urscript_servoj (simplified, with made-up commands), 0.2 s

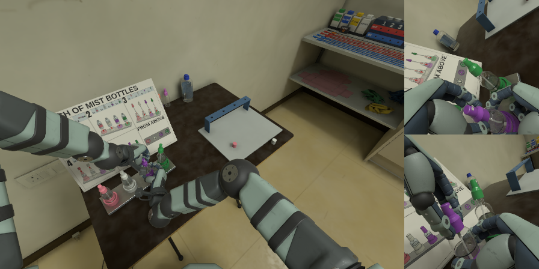R joints 78 -21 47 76 14 78 44, 493 216 55, 55 80 -25, 82 -57 0, 25, tips 13 20 105, 20 57 105, 5 58 106, -8 37 46. L joints 137 17 4 122 2 20 -25, 493 216 102, 0 1 -100, -98 19 0, 17, tips 13 -23 105, 20 -53 106, 5 -52 105, -8 -34 55. Torso joints 665. Base. Head 0 48. Camera 133 2 660, 67 0 -75, 0 -100 0
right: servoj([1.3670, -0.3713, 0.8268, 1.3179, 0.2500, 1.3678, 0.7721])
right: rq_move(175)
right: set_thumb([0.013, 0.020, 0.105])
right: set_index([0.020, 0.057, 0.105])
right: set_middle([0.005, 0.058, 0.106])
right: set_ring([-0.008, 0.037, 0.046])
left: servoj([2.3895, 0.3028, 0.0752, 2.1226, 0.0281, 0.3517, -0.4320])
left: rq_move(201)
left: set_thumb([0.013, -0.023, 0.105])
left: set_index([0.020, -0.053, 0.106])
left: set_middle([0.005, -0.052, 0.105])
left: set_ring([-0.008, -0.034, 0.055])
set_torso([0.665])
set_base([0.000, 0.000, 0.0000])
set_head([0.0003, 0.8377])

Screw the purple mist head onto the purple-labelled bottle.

right: servoj([1.3665, -0.3718, 0.8248, 1.3171, 0.2489, 1.3673, 0.7734])
right: rq_move(223)
right: set_thumb([0.013, 0.046, 0.096])
right: set_index([0.018, 0.044, 0.101])
right: set_middle([0.005, 0.046, 0.101])
right: set_ring([-0.008, 0.036, 0.047])
left: rq_move(200)
left: set_thumb([0.013, -0.022, 0.104])
left: set_index([0.020, -0.055, 0.105])
left: set_middle([0.005, -0.048, 0.106])
left: set_ring([-0.009, -0.034, 0.055])
